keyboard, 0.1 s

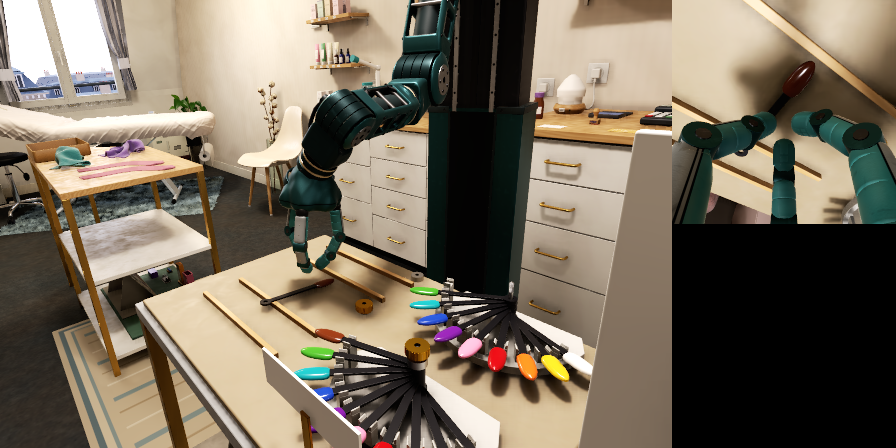R -62 308 647, -8 99 -8, 70 0 -72, 15, tips 0 -16 153, 14 8 153, -14 8 152. Base. Camera 377, -2 35 93, 100 6 0

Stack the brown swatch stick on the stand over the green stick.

> a3 f3 w2 e2
